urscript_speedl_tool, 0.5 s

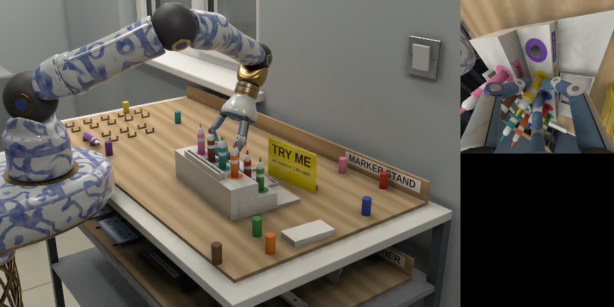R -17 531 1342, -31 86 -41, 95 26 -19, 22, tips 0 -21 146, 15 8 145, -16 10 146. Base. Camera 612, -1 37 93, 100 2 0

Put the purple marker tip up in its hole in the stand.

speedl(in_tool([0.035, -0.080, -0.120, -0.10, 0.24, -0.30]), a=5)
rq_move(187)
set_thumb([0.000, -0.006, 0.000])
set_index([0.009, 0.005, 0.001])
set_middle([-0.008, 0.004, 0.002])
set_base([0.000, 0.000, 0.000])
